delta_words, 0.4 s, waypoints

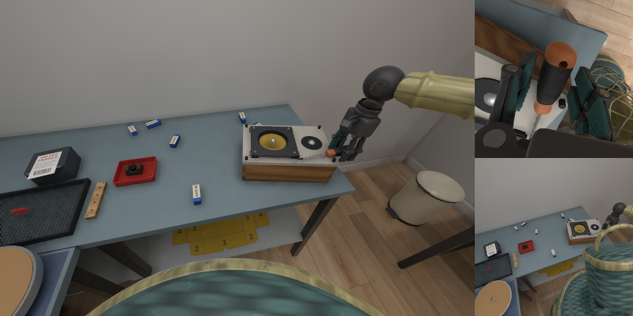R 358 444 465, -6 100 -2, 21 0 -98, 52. Base. Head 3 46. Camera 568, 0 72 70, 100 0 0

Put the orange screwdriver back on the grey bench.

R up 1 tipright 3 B500500500
